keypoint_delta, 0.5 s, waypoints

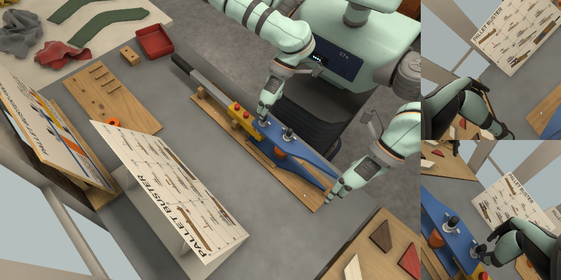R 145 648 450, 0 100 0, -62 0 -78, 15, tips 13 20 105, 13 58 106, 5 36 63. L 292 626 225, 0 100 0, 75 0 66, 61, tips 13 11 103, 13 -89 104, 5 -37 62. Base. Camera 1669, -1 87 49, 100 1 0

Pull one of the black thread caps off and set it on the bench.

R498520499501500500500500500t500500500i500500500m500500500 L499500500498500497504500503t500500500i500500500m500500500 B500500500
